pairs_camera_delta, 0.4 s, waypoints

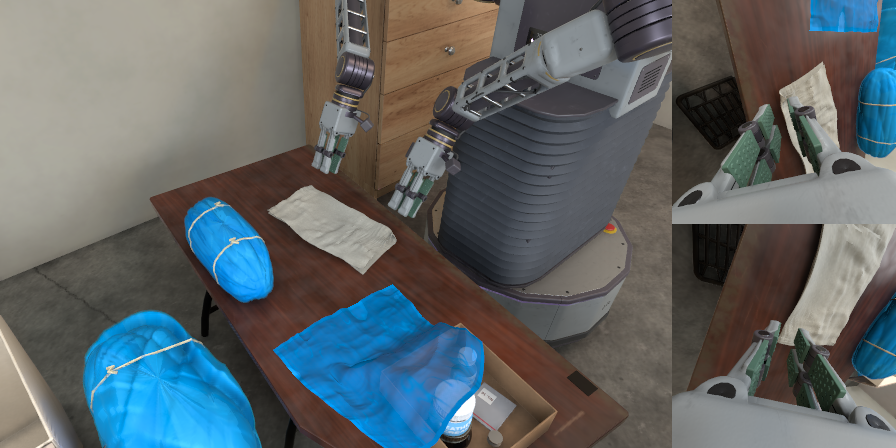R -24 -151 1215, -29 89 34, -64 8 -76, 22. L 152 -42 1078, -44 86 25, -60 -7 -80, 21. Camera 724, 0 -77 -63

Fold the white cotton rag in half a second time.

R: position x=+1 y=-12 z=-10 rotation rx=+2.7 ry=+1.8 rz=-2.2 grip=-1 | L: position x=-1 y=-13 z=-10 rotation rx=+3.6 ry=+2.3 rz=-2.8
